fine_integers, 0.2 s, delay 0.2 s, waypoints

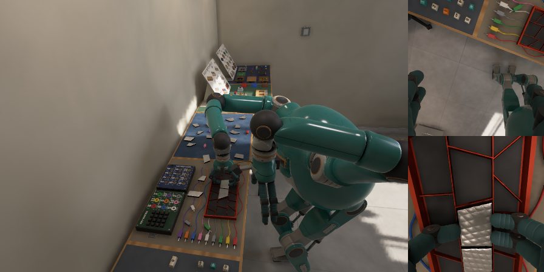R 423 35 14, -3 0 -100, -96 26 2, 32, tips 0 -26 129, 12 24 131, -12 24 131. L 368 378 266, 0 0 -100, 0 -100 0, 126, tips 0 75 145, 12 -74 147, -12 -74 147. Base. Camera 535 865 786, -4 -85 -52, -99 9 -8
42328,3477,1396,18955,-24797,-248,3250,0,-2589,12944,1151,2370,13094,-1152,2370,13090,36822,37801,26576,31414,-7,2,12610,0,7514,14544,1152,-7405,14655,-1152,-7406,14655,0,0,0

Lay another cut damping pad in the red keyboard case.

42423,3507,1353,18948,-24802,-245,3853,0,-2890,12946,1151,2624,13096,-1151,2625,13088,36818,37799,26573,31412,-9,-1,12610,0,7514,14544,1152,-7405,14655,-1152,-7406,14654,-32,-33,-2
